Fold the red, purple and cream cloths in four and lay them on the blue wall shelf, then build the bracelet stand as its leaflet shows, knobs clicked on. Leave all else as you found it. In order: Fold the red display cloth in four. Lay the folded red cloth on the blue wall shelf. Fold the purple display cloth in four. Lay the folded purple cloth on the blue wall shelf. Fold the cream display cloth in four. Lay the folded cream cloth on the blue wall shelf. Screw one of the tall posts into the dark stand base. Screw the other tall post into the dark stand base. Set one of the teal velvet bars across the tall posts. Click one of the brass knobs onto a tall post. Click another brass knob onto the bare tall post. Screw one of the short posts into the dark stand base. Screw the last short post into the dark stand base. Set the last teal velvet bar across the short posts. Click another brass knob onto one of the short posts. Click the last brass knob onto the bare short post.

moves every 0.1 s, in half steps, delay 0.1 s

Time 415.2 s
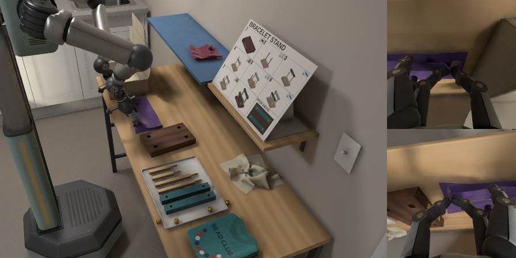C538 R434763601532594512466499594000t500490644i523577645m500508646r477577645e453648545 L415762656540589520468493595000t500507646i523422645m500490648r477420645e378652706

R502498486494500497500 L501500487492496509500
R500502492 L498502496492496509500
R499508504496500502500t500510496m500484493 L499508507493496507500
R497516509497502503500t500511495m500482491 L500514511495496506500
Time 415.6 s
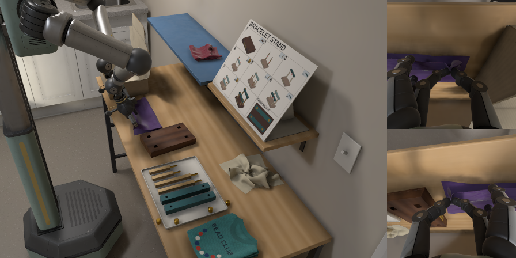C538 R434763598533594509466503594000t500490644i523577645m500508646r477577645e452650543 L415763652534593516466496594000t500507646i523422645m500490648r477420645e377653706

R498518511499502504500t500513494m500479490 L499518513495496506500
R499520513t500515493m500477488 L499516516495496506500
R499518513502500504500 L499514516496498507500
R498514514503500506500 L502510516497500506500
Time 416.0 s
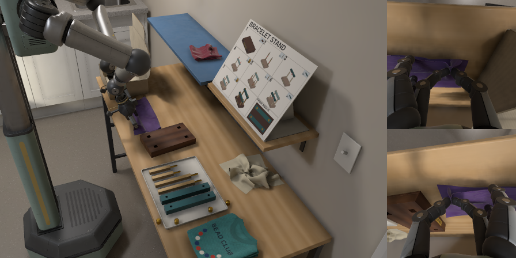C538 R434767601530595508466503594000t500490645i523577645m500508646r477577645e450652545 L415766655529595512464499593000t500507646i523422645m500490648r477420645e376653707

R499510513504500507500 L502508513497500506500
R500506511503500506500 L500506508
R500502506 L500502506500500503500
R499500504501500501500t500512494m500480490
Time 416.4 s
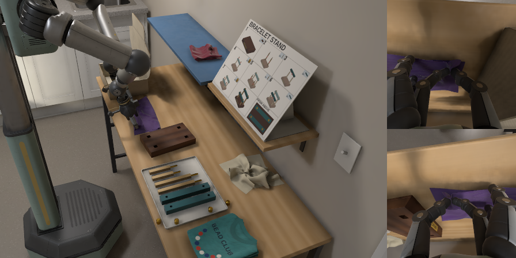C538 R434770604526596510466499594000t500490645i523577645m500508646r477577645e450653546 L416768658525596511463499593000t500507646i523422645m500490648r477420645e375653708

R499500501t500508497m500487495 L499498501
Rt500506497m500490496
hold
hold
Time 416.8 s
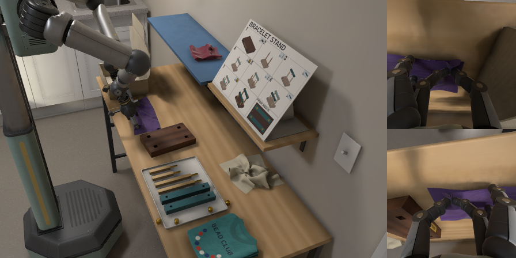C538 R434770605525596510466499594001t500489645i523577645m500508646r477577645e450653546 L416769658524596511464499593000t500507646i523422645m500490648r477420645e375653708

R498498496t500505497i500502499m500491496r500503499 L499500499t500489495i500498499m500518492r500498499
R498498493t500498499i500512494m500500499r500512494 L500500497t500499497i500489494m500507496r500489494
R497500492t500491500i500522487m500510500r500515492 Lt500511499i500480488m500495499r500486492
R497500492t500489501i500518489m500513501r500518489 Lt500514499m500490499r500482487
R497498492t500490501i500512491m500512501r500515489 L500498497t500515500i500488492m500488500
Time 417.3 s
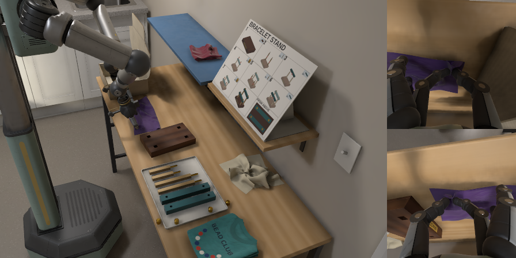C538 R434770603525596510466499594009t500485644i523593637m500512646r477590639e450653545 L416769658524596511464499593005t500511645i523409637m500489646r477409638e376653707

R498498493i500506494r500510492 Lt500508500i500492494m500493500
R498498493t500497500m500502500 L500498497i500494495r500494495
R497498494r500504496 Lr500494495
R497498494i500502498 Lr500494495
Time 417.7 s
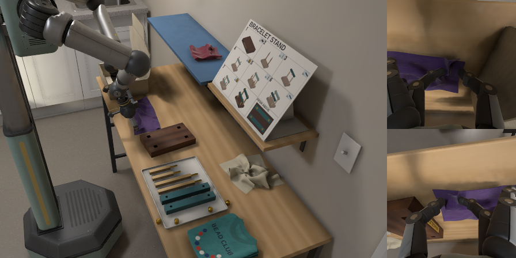C538 R434770602525596510466499594026t500477645i523598633m500521647r477600632e450653544 L416769658524596511464499593024t500522645i523398630m500480646r477402633e376653707

hold
Ri500505496r500504496
Rr500504496
Ri500506494
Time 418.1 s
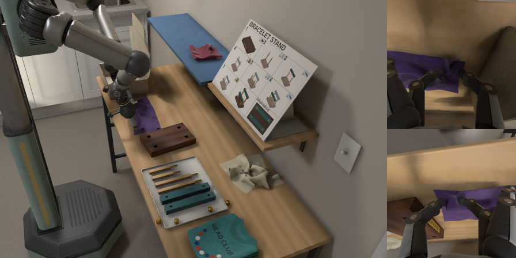C538 R433770601525596510466499594026t500477645i523598633m500521647r477600632e450653543 L416769658524596511464499593024t500522645i523397629m500480646r477397629e376653707

Ri500503497
Ri500503497
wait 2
R499494501 L499494499
R499488501 L499490499
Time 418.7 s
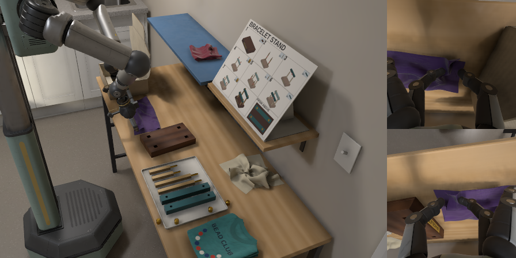C538 R433770601525596510466499594026t500477645i523600631m500521647r477600632e450653543 L416769658524596511464499593024t500522645i523397629m500480646r477397629e376653707

R499480499e507486498 L499482499
R498470496e508482497 L498474496
R498460496e511476494 L500464494
R500452494 L500458494
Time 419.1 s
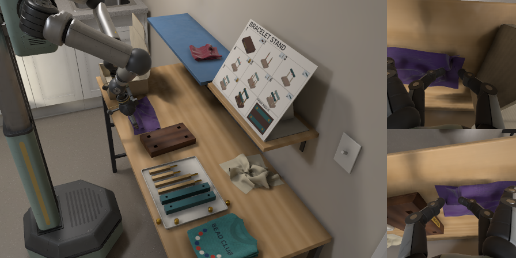C538 R433765601525596511466499594026t500477645i523601631m500521647r477600632e452650543 L416764657524596511464499593024t500522645i523397629m500480646r477397629e376651708

R501450493499498501500 L503454494499500501500
R505450491497496503500 L504454493
R508450488496496504500 L505454491499500504500e517476499
R510450487496496504500 L510452490e523472496
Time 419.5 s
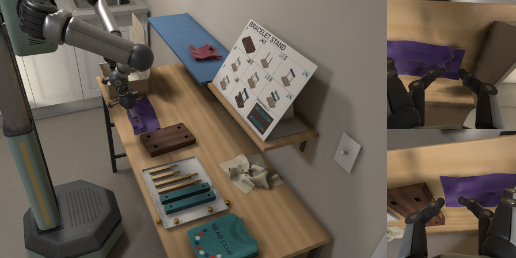C538 R435754600524597510464499593026t500477645i523601631m500521647r477600632e454645540 L417755656523597510464499593024t500522645i523397629m500480646r477397629e376647710

R514452483496496504500 L512450490499500504500
R516454480497496503500 L512452490
R514460480497496503500 L511460488500500503500
R509468484497496503500 L510468490500500503500
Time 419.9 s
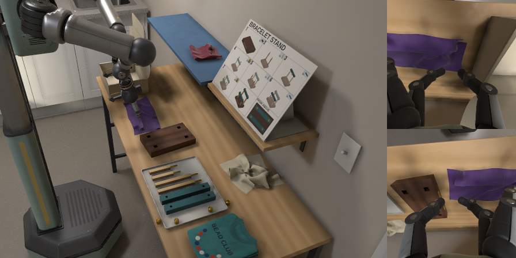C538 R438744597521597509461500592026t500477645i523601631m500521647r477600632e457637535 L420745654521597509464499593024t500522645i523397629m500480646r477397629e380642710

R507480490e507478490 L507476493
R504488493 L503486497
L500494500
hold
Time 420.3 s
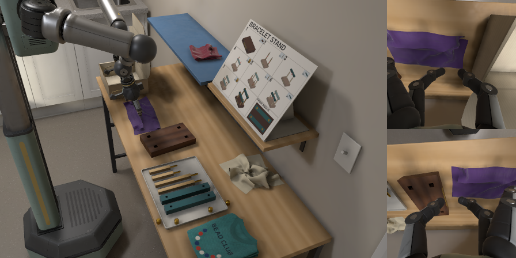C538 R440741594519598508460500592026t500477645i523601631m500521647r477600632e458632532 L421741653520598509464499593024t500522645i523397629m500480646r477397629e383639709

L499498499
hold
hold
R498496496 L499498499499500501500
R501494490 L501498496
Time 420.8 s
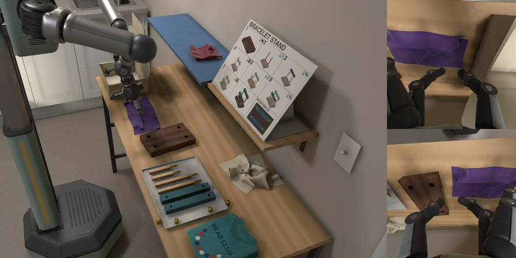C538 R440740594519598508460500592026t500477645i523601631m500521647r477600632e458632532 L421740653520598509464499593024t500522645i523397629m500480646r477397629e383639708

R504490481 L504500493499500501500
R505486472 L508500488499500504500
R507482460 L512500484499502504500
R508480453 L514502480497502506500
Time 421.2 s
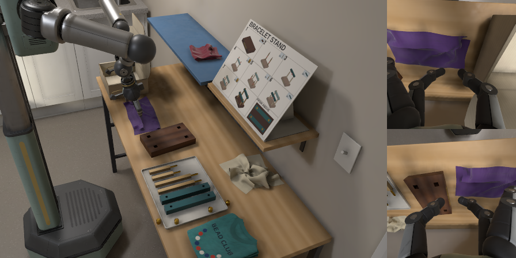C538 R441738590519598508460500592026t500477645i523601631m500521647r477600632e458631528 L423741651518598507464499593024t500522645i523397629m500480646r477397629e384639707

R508480450 L514504480499502507500
R510480452501500499500 L516504480499502507500
R511480450 L519506480497502506500
R510480449e483476440 L518508478497502506500
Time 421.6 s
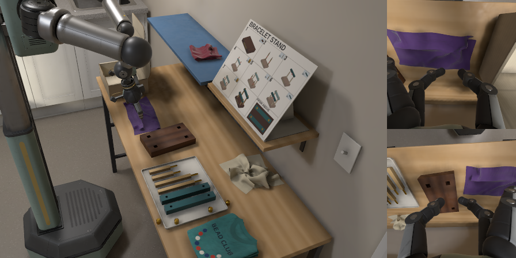C538 R444734579520598509460500592026t500477645i523601631m500521647r477600632e455627515 L427742647513599506465499594024t500522645i523397629m500480646r477397629e388640703

R507480449 L518510478497502506500
R507480452501500499500 L518510478497502506500
R508482450500500497500 L518516478496502507500
R508482450500500497500 L519522477496502507500
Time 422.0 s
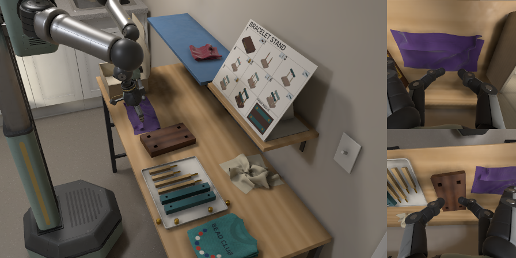C538 R446730568521597509460500592026t500477645i523601631m500521647r477600632e451623500 L431744642508600504467499594024t500522645i523397629m500480646r477397629e392642697

R508482450501500499500 L520528475497502506500e523512458
R507484452503500497500 L520530475497502506500
R507486457 L516528480497502506500
R503490467 L512522484499502504500
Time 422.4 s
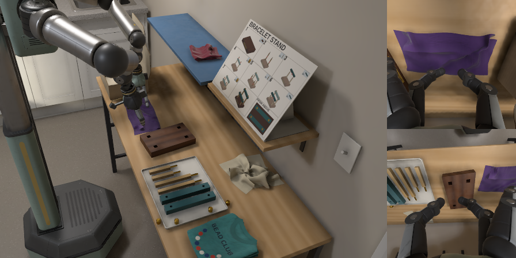C538 R449727557523597510460500592026t500477645i523601631m500521647r477600632e441620486 L436751636503600501468499595024t500522645i523397629m500480646r477397629e396644689

R502492480 L508516491497502503500
R501494490 L504510496
hold
R497498500
